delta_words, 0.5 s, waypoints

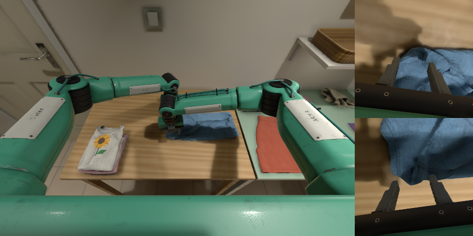R -25 638 384, 5 100 2, 99 -5 10, 56. L -26 639 520, 5 100 -3, 100 -5 -4, 51. Base. Head 0 53. Camera 692, 0 80 60, 100 0 0

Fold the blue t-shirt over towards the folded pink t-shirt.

R left 19 down 32 tipaway 1 cw 3 tipright 1 L left 3 down 30 away 4 cw 2 tipright 1 B500500500 E499500
